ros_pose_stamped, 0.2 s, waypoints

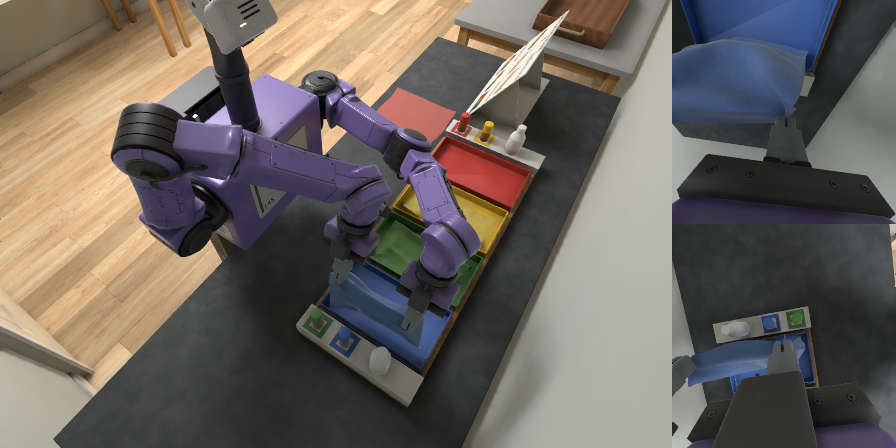R 384 -135 1067, -1 -37 -93, -100 1 0, 2. L 550 -137 1049, -1 -38 -93, 100 -1 0, 2. Base. Camera 600 -436 1800, -33 45 -83, 83 56 -3
right_pose: {position: {x: 0.3844, y: -0.1349, z: 1.0668}, orientation: {x: 0.690, y: -0.698, z: 0.133, w: 0.136}}
right_gripper: {position: 0.0020}
left_pose: {position: {x: 0.5502, y: -0.1373, z: 1.0494}, orientation: {x: 0.697, y: 0.691, z: -0.137, w: 0.134}}
left_gripper: {position: 0.0019}
base: {forward: 0.0000, left: 0.0000, turn_left: 0.000}

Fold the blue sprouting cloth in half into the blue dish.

right_pose: {position: {x: 0.3840, y: -0.1370, z: 1.0606}, orientation: {x: 0.690, y: -0.697, z: 0.137, w: 0.140}}
right_gripper: {position: 0.0000}
left_pose: {position: {x: 0.5506, y: -0.1415, z: 1.0441}, orientation: {x: 0.696, y: 0.690, z: -0.141, w: 0.139}}
left_gripper: {position: 0.0040}
base: {forward: 0.0002, left: 0.0000, turn_left: 0.001}
